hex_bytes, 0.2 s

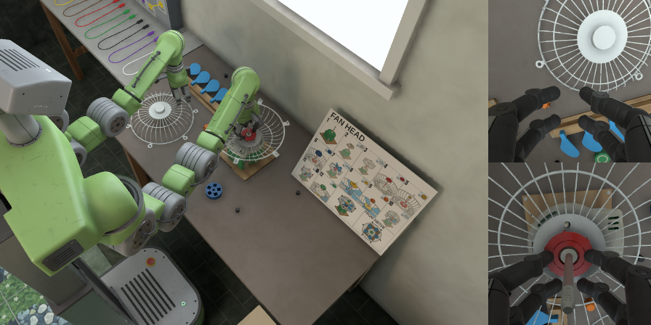R 6 1211 903, 0 100 0, -78 0 -63, 32, tips 18 -24 147, 18 24 147, -18 16 144, -18 -16 145. L -233 1191 1043, 0 100 0, -37 0 93, 20, tips 19 18 147, 18 -18 146, -18 -18 147, -18 18 147. Base. Camera 1350, 0 84 54, 100 0 0

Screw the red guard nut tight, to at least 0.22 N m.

8137A28027FB80FD61DDC7FE7F180380080F80280080D8038007F3802800800800800800800D6E800800800800800800800800800800800800800800800
